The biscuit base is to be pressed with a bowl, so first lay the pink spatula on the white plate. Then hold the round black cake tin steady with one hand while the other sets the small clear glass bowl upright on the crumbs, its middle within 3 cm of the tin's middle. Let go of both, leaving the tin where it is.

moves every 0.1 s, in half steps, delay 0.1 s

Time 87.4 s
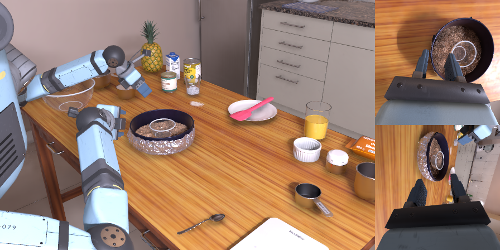C527 R446629507518547587512412545052e463624371 L458634581552582524543500410036e341632570

L482474473
L493490488
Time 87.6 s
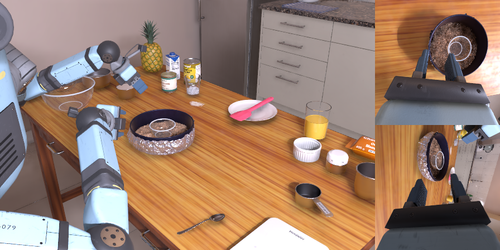C527 R446629507518547587512412545052e463624371 L455630577552582524543500410036e340631569

hold
hold
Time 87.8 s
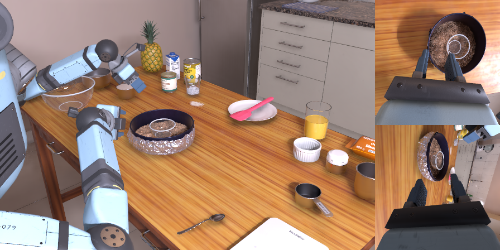C527 R446629507518547587512412545052e463624371 L455629576552582524543500410036e339631569

hold
hold
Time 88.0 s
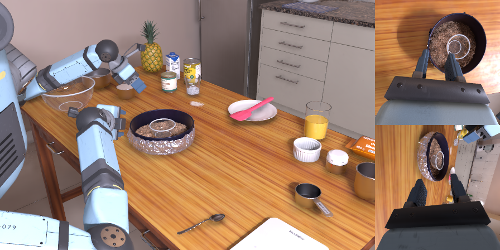C527 R446629507518547587512412545052e463624371 L455629576552582524543500410036e339631569

hold
hold
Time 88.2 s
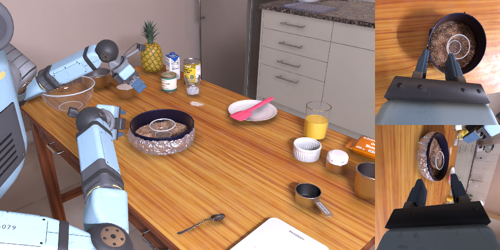C527 R446629507518547587512412545052e463624371 L455629576552582524543500410036e339631569

hold
hold
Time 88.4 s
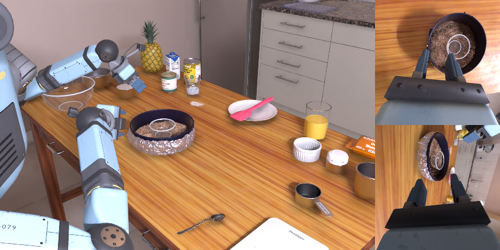C527 R446629507518547587512412545052e463624371 L455629576552582524543500410036e339631569

hold
hold
